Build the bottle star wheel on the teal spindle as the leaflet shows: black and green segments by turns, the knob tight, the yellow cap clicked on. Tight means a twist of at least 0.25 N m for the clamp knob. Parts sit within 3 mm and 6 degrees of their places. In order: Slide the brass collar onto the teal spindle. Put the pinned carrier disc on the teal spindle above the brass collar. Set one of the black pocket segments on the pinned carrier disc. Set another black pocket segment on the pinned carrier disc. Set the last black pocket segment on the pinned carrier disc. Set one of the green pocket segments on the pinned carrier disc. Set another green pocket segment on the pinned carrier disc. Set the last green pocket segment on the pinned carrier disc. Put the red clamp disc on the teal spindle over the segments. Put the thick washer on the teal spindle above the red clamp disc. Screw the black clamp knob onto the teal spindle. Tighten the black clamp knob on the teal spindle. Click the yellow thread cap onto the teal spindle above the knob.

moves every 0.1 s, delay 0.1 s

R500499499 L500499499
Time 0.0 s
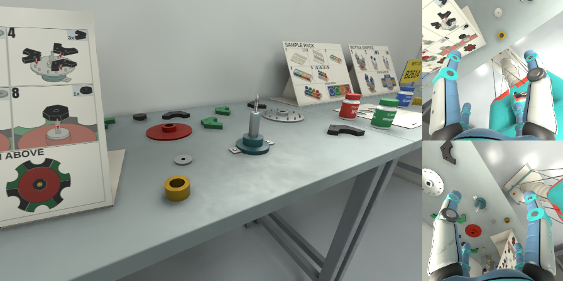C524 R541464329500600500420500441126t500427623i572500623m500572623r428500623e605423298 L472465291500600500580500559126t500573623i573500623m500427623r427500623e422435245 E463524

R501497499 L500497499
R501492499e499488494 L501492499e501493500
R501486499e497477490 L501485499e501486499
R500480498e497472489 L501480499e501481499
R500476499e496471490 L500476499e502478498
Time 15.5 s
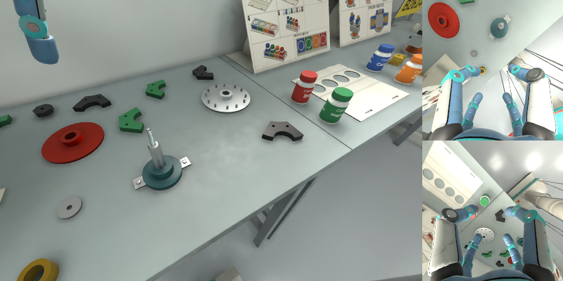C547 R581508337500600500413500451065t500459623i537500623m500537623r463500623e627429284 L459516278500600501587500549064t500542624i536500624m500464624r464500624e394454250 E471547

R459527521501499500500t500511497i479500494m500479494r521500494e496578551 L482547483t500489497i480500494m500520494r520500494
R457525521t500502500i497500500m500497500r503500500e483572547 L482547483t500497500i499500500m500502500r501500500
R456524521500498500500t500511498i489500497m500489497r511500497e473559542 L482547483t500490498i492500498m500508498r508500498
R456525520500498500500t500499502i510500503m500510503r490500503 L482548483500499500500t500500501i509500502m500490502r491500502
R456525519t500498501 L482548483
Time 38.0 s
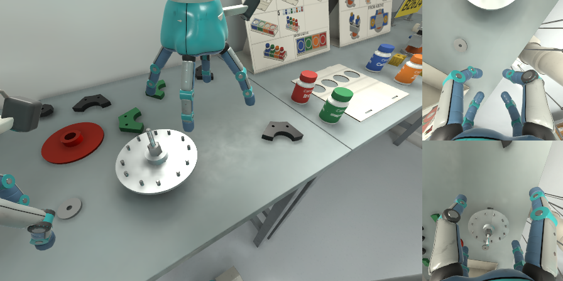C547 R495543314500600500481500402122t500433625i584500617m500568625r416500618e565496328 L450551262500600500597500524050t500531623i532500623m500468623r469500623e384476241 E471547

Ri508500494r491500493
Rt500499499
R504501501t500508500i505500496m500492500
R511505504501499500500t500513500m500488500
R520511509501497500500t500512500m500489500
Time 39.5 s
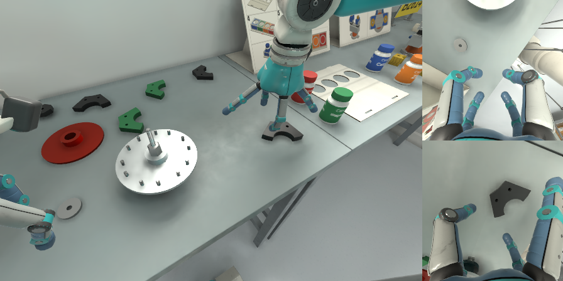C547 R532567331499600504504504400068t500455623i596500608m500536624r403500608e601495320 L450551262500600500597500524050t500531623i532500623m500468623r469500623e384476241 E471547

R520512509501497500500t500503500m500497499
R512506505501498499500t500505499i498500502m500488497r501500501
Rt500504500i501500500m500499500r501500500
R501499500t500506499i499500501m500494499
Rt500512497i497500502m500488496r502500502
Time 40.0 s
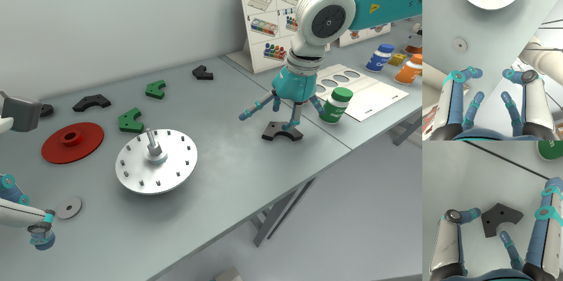C547 R542573336500600505510505401049t500466623i596500608m500528622r405500610e607493317 L450551262500600500597500524050t500531623i532500623m500468623r469500623e384476241 E471547

Rt500502500i501500499m500503501r497500497
R500503499r497500497
R500510499i503500497
R500515499i503500497r497500497
R500515500500501501500m500502500
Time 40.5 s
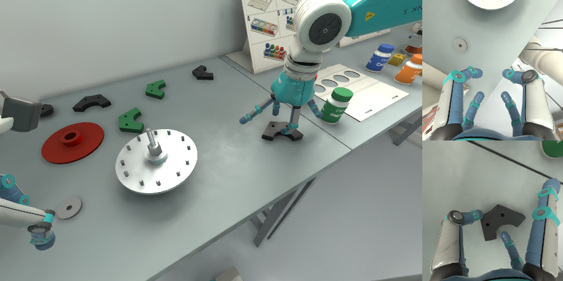C547 R542576336500600505510505401048t500469623i594500611m500530623r407500611e606495316 L450551262500600500597500524050t500531623i532500623m500468623r469500623e384476241 E471547

R501511500r497500497
hold
hold
Rt500504500i503500498m500497500
Rt500509500m500492500
Rt500505498i501500499m500492498r497500497
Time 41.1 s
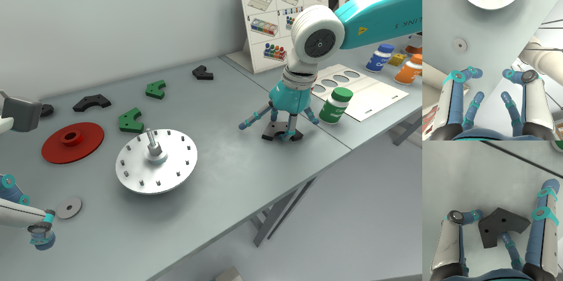C547 R542580336499600505509505401048t500469623i594500611m500531623r408500612e606497316 L450551262500600500597500524050t500531623i532500623m500468623r469500623e384476241 E471547

Rt500512495i498500502m500482493r499500499
Rt500518492i495500504m500474487r502500501
Rt500518492i495500504m500475487r504500503
Ri495500504m500476488r504500503
Ri495500504r502500502
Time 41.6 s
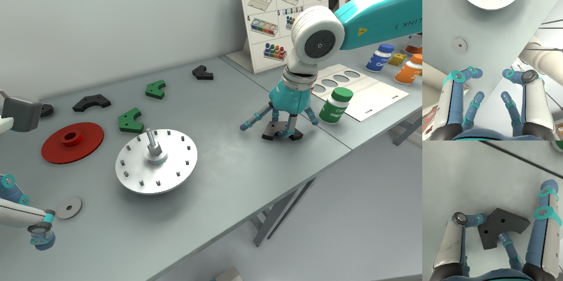C547 R542580336499600505509505401030t500478621i592500612m500521621r412500615e606498316 L450551262500600500597500524050t500531623i532500623m500468623r469500623e384476241 E471547

Ri494500504
Ri494500504
hold
R500497499i496500503r501500501
R500488499
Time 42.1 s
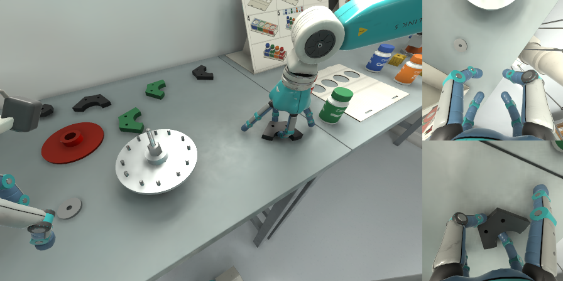C547 R542580336499600505509505401030t500478621i584500618m500521621r414500617e606498316 L450551262500600500597500524050t500531623i532500623m500468623r469500623e384476241 E471547

R499479499500499500500
R493476495500494500500i502500499
R486478490500488499500
R481482487500484499500e487494510
R479488486499482499500
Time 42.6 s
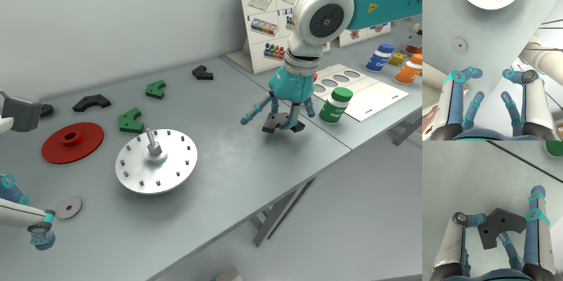C547 R538571334499600505518505402030t500478621i583500619m500521621r416500618e605494317 L450551262500600500597500524050t500531623i532500623m500468623r469500623e384476241 E471547

R478490486499481500500
R478491485499481500500
R478490485500481500500
R478490485500481500500
R479490486499481500500
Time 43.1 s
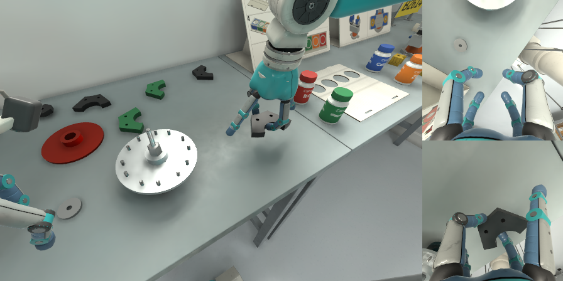C547 R526566326498600504551504414030t500478621i584500618m500521621r416500618e597494322 L450551262500600500597500524050t500531623i532500623m500468623r469500623e384476241 E471547

R478490486499482500500
R478490485500482500500
R479490485500481500500
R479490486500481500500
R479491486500482500500
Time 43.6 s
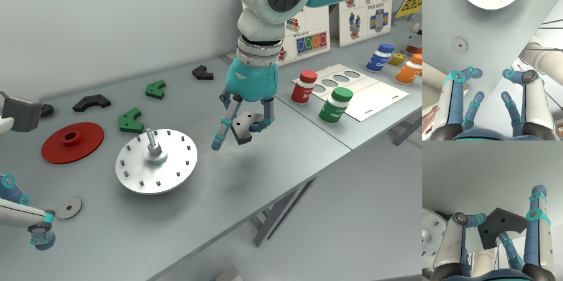C547 R514561319497600502578504438030t500478621i584500618m500521621r416500618e586494326 L450551262500600500597500524050t500531623i532500623m500468623r469500623e384476241 E471547

R478491485500482500500
R478490485500482500500
R478491485500481501500
R479493485500481501500
R480497486500482500500
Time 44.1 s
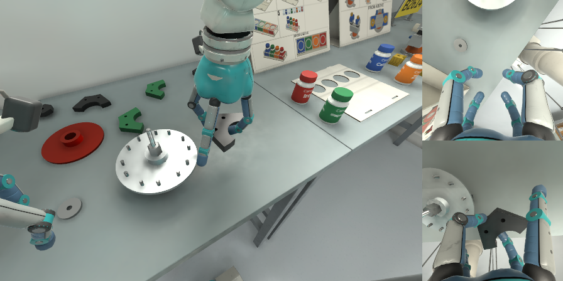C547 R502557311496600501595504469030t500478621i584500618m500521621r416500618e574494328 L450551262500600500597500524050t500531623i532500623m500468623r469500623e384476241 E471547

R481501487500482500500
R482505488500482501500
R484507489500484501500
R488506491500488501500
R492505494501492500500
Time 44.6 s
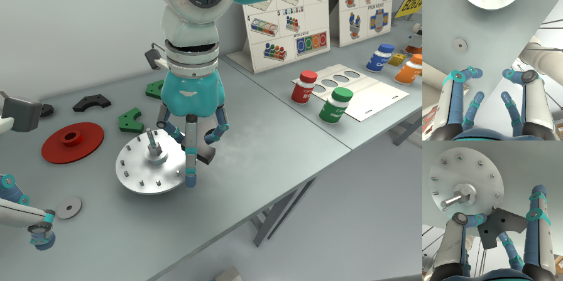C547 R492559304495600499600505502030t500478621i584500618m500521621r416500618e562496328 L450551262500600500597500524050t500531623i532500623m500468623r469500623e384476241 E471547

R496502497501496500500
hold
hold
R501504499
R501509499
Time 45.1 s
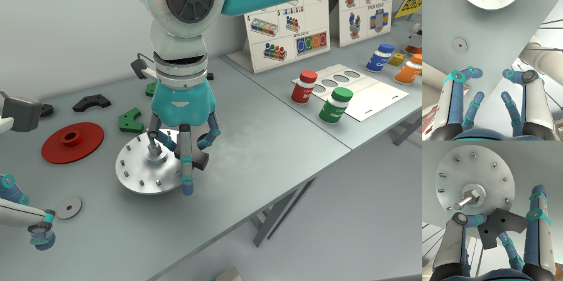C547 R490561303495600500599505510030t500478621i584500618m500521621r416500618e559496328 L450551262500600500597500524050t500531623i532500623m500468623r469500623e384476241 E471547

R500509499
R500506500
R500505500
R500505499
R501503499
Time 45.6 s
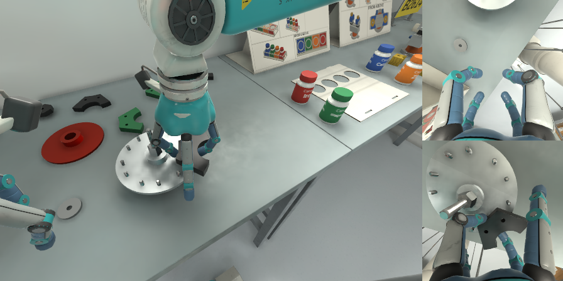C547 R490565303495600500599505510030t500478621i584500618m500521621r416500618e559499327 L450551262500600500597500524050t500531623i532500623m500468623r469500623e384476241 E471547

hold
hold
R500499499
Rt500513494m500482492
Rt500504499m500494498
Rt500499500i501500500m500501500
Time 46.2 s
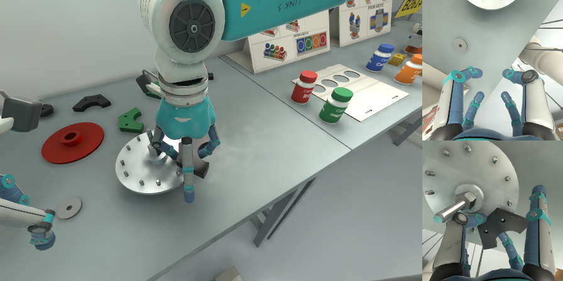C547 R490567303495600500599505510030t500478621i584500618m500521621r416500618e559500327 L450551262500600500597500524050t500531623i532500623m500468623r469500623e384476241 E471547

Rt500498500m500502500
Rt500497500m500502500
hold
Ri499500501
Rt500499500i504500498m500503500r496500497
Rt500498501i508500494m500504501r492500494
Rt500497501i505500496m500504501r494500495
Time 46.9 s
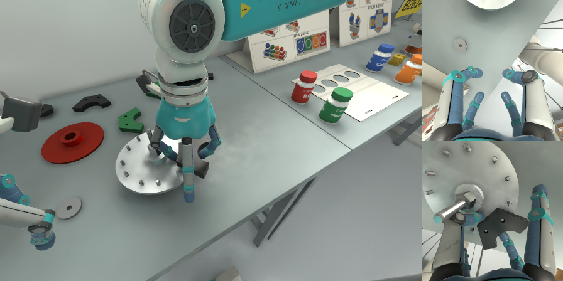C547 R490567303495600500599505510038t500474622i585500618m500525622r416500618e559500327 L450551262500600500597500524050t500531623i532500623m500468623r469500623e384476241 E471547

R500497499i509500493m500503501r490500492
R501489499
R503481500t500497500m500504500
R512478505500501500500r494500495
R524480510500503500500i502500498r497500497
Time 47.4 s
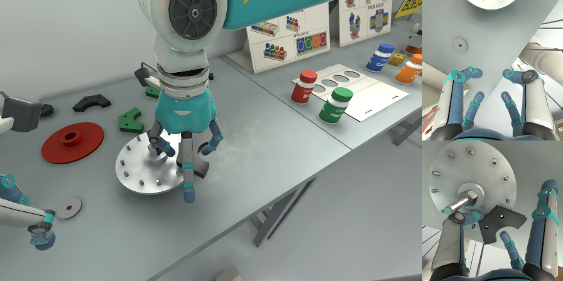C547 R490563303495600500599505510045t500470623i594500611m500529623r407500612e560498327 L450551262500600500597500524050t500531623i532500623m500468623r469500623e384476241 E471547

R536487514500505500500r497500497
R543494517500505500500
R546497519500505500500i502500498r499500499
R547498519500506500500i503500497e548482495
R546498519499506500500
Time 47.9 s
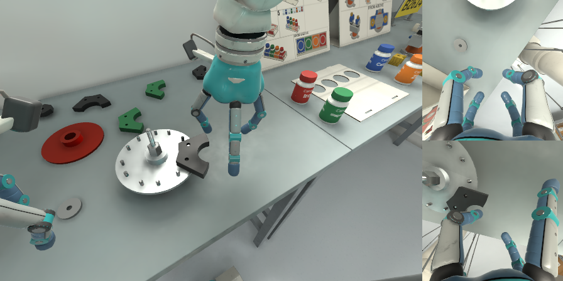C547 R509557311495600500600505502050t500469623i594500611m500532623r404500608e581490329 L450551262500600500597500524050t500531623i532500623m500468623r469500623e384476241 E471547

R546497518499506500500
R546497518500506500500
R546498519500506500500
R546498519500506499500
R545498519500506499500
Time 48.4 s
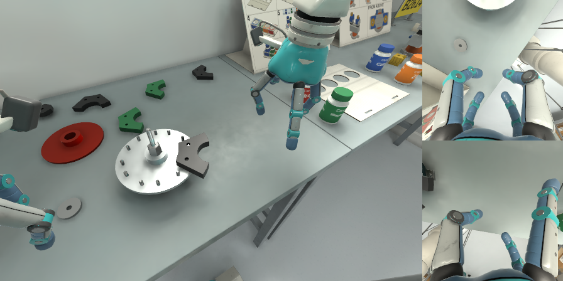C547 R534556322494600500599506490050t500469623i594500610m500532623r404500608e606479322 L450551262500600500597500524050t500531623i532500623m500468623r469500623e384476241 E471547

R543498517500505500500
R539498515500505500500
R530498512500504500500
R520498508
R510498503500501500500 L500499499
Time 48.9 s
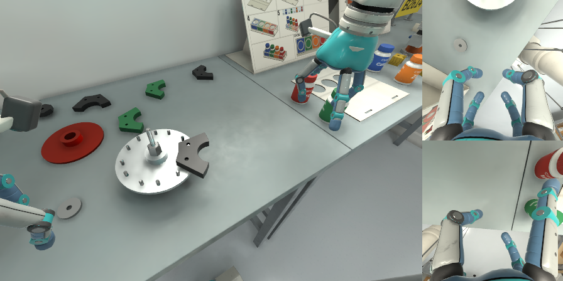C547 R556556331495600501598505480050t500469623i594500610m500532623r404500608e620468312 L450551262500600500597500524050t500531623i532500623m500468623r469500623e384476241 E471547

hold
hold
R500499500
hold
B500500505
B500500514
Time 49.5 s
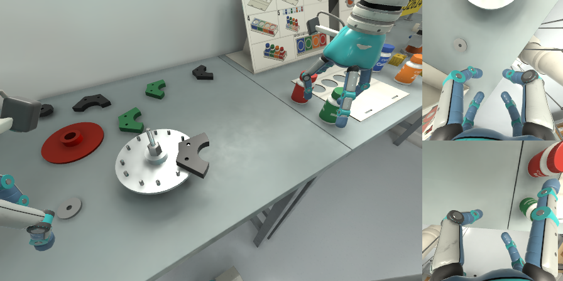C547 R558555332495600501598505479050t500469623i594500610m500532623r404500608e621467311 L450551262500600500597500524050t500531623i532500623m500468623r469500623e384476241 E471547

B499500527
R500498499 B498501539
R499498499 B498502547
B498503555
L499499500 B498504564
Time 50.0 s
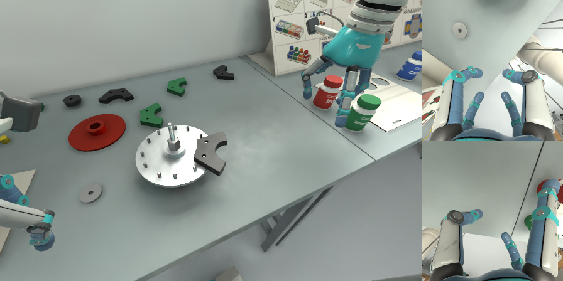C547 R558555332495600501598505479050t500469623i594500610m500532623r404500608e622467309 L450551262500600500597500524050t500531623i532500623m500468623r469500623e384476243 E471547

B498506571
B498508575
R499499500 B498510578
B498512581
B498514581
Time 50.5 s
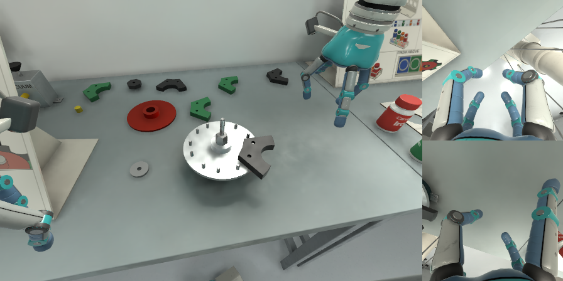C547 R558555332495600501598505479050t500469623i594500610m500532623r404500608e623467308 L450551262500600500597500524050t500531623i532500623m500468623r469500623e385476244 E471547

L500499499 B499516580
L500499499 B500519579
B501521574
B501523566
B501524557
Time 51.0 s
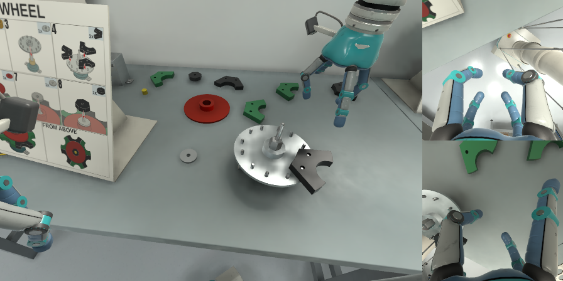C547 R558555332495600501598505479050t500469623i594500610m500532623r404500608e623467308 L450551262500600500597500524050t500531623i532500623m500468623r469500623e385476244 E471547

B501526546
R501499499 B502528535
B501529525
L500499501 B501530511
hold
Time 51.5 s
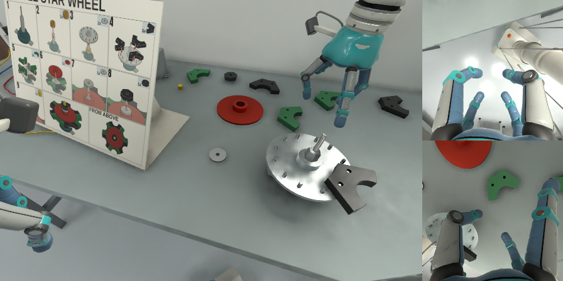C547 R558555332495600501598505479050t500468623i594500610m500532623r404500608e621467310 L450551262500600500597500524050t500531623i532500623m500468623r469500623e384476240 E471547

R502498498
hold
hold
hold
hold
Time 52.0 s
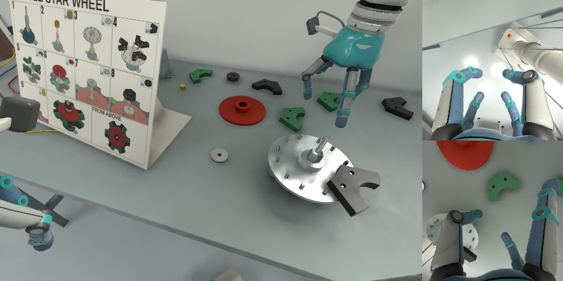C547 R558555332495600501598505479050t500468623i594500610m500532623r404500608e621467311 L450551262500600500597500524050t500531623i532500623m500468623r469500623e384476240 E471547

hold
hold
hold
R502499500 B500500500
R510501503
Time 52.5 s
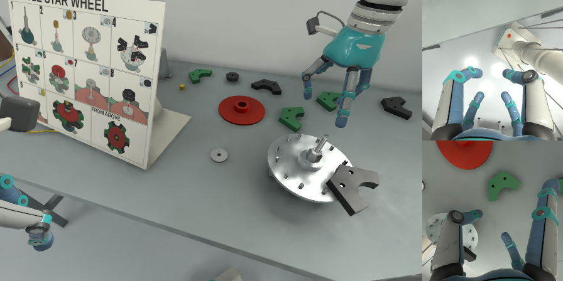C547 R558555332495600501598505479050t500468623i594500610m500532623r404500608e621467311 L450551262500600500597500524050t500531623i532500623m500468623r469500623e384476241 E471547

R519504506
R532507511
R542509515
R547511517
R548511517
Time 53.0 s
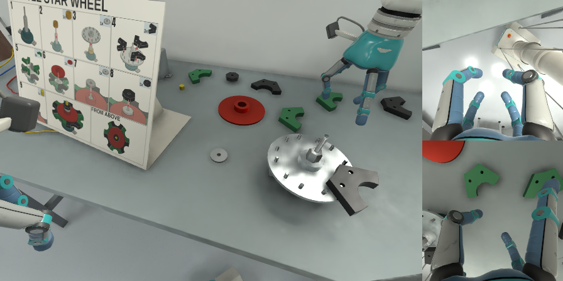C547 R574559338495600501598505479050t500468623i594500610m500532623r404500608e625463306 L450551262500600500597500524050t500531623i532500623m500468623r469500623e384476241 E471547

R548511517500501500500
R548511518
R548511518
R548511518
R548511518
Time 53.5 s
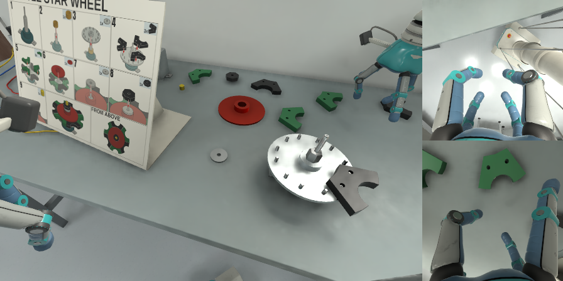C547 R600566348495600501597506478050t500468623i594500610m500532623r404500608e628462302 L450551262500600500597500524050t500531623i532500623m500468623r469500623e384476241 E471547

R548511517
R546510517500500500500
R541510515
R532507511
R522504507
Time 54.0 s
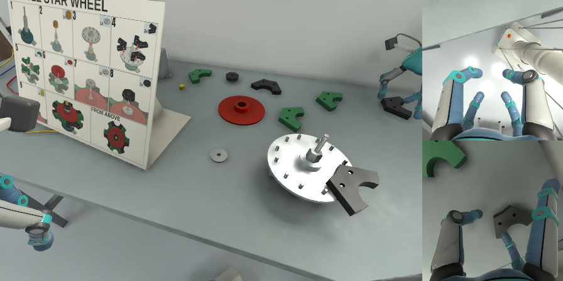C547 R625572357494600501597506478050t500468623i594500610m500532623r404500608e628470303 L450551262500600500597500524050t500531623i532500623m500468623r469500623e384476241 E471547

R511501504
hold
hold
R500499499
R500500499500501500500
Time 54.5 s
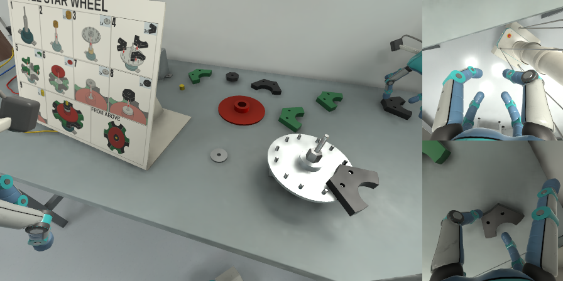C547 R629573359495600501597505478050t500468623i594500610m500532623r404500608e628473303 L450551262500600500597500524050t500531623i532500623m500468623r469500623e384476241 E471547

R500506500
R500512500
R500514499
R500513499
R501507499
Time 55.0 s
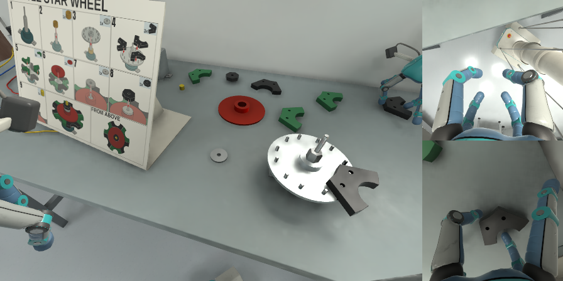C547 R629579358495600501597506477050t500468623i594500610m500532623r404500608e627477304 L450551262500600500597500524050t500531623i532500623m500468623r469500623e384476241 E471547

hold
Rm500500501
Rt500503500i502500498m500497501
Rt500511500m500490501
Rt500505499m500494499r501500501
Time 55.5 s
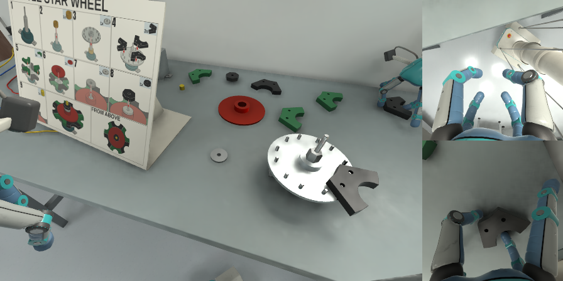C547 R629580358495600501597505477047t500470623i594500611m500530623r404500608e626478304 L450551262500600500597500524050t500531623i532500623m500468623r469500623e384476241 E471547

Rt500512496i499500500m500483494r504500504
Rt500518492i497500502m500474487r505500504
Rt500519491i496500503m500473486r505500504
Ri496500503m500475487r505500504
Rr505500504
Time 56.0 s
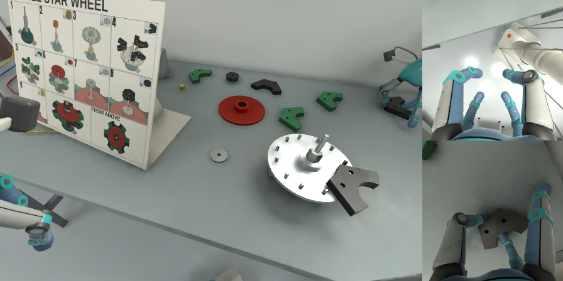C547 R629580358495600501597505477030t500478622i588500615m500522621r409500612e626479304 L450551262500600500597500524050t500531623i532500623m500468623r469500623e384476241 E471547

Ri499500501r506500504
Rr506500504
Rr505500503
R500497500r506500503
R500489500
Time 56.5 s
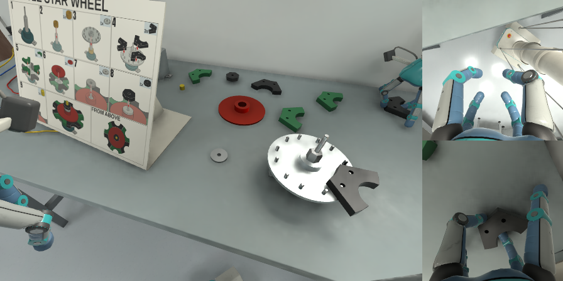C547 R629580358495600501597505477030t500478622i585500617m500522621r416500618e626479304 L450551262500600500597500524050t500531623i532500623m500468623r469500623e384476241 E471547

R499480499i499500500r505500502
R491476494500495499500r505500502
R482477489500490499500
R475483485500486500500i496500502
R471489483500483500500i495500503
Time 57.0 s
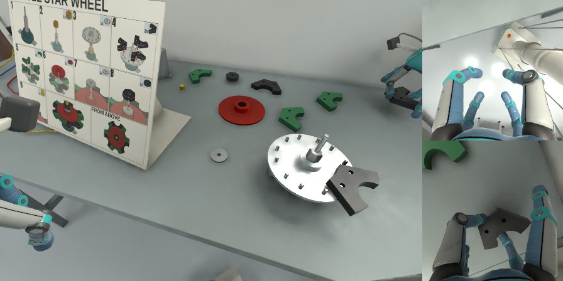C547 R623570356496600501599504487030t500478622i584500618m500522621r424500621e629469302 L450551262500600500597500524050t500531623i532500623m500468623r469500623e384476241 E471547

R470491483500482500500
R470491483500483500500i496500502
R470491483500483500500
R469492482500482500500
R470491483500482499500
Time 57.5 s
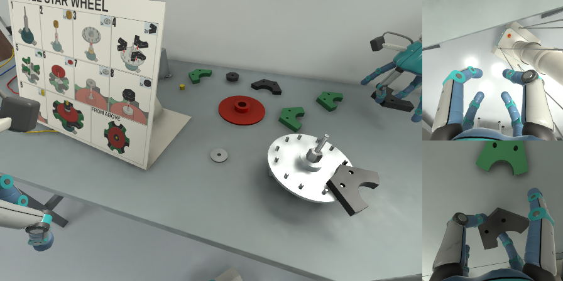C547 R607566346496600499598504521030t500478622i577500621m500522621r424500621e630462300 L450551262500600500597500524050t500531623i532500623m500468623r469500623e384476241 E471547

R470491483500483500500i498500501
R469491483500483500500
R469492482500482500500e496497505
R469492483500482500500
R470491483500483500500
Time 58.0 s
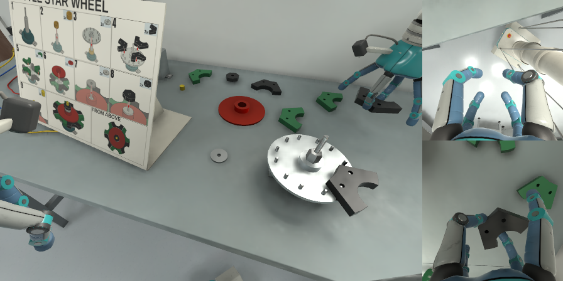C547 R590563337497600498585503552030t500478622i576500622m500522621r424500621e629459301 L450551262500600500597500524050t500531623i532500623m500468623r469500623e384476241 E471547

R470492482499483500500
R469491482499482500500
R469491482500482500500
R470492482500483500500
R470493483499483500500
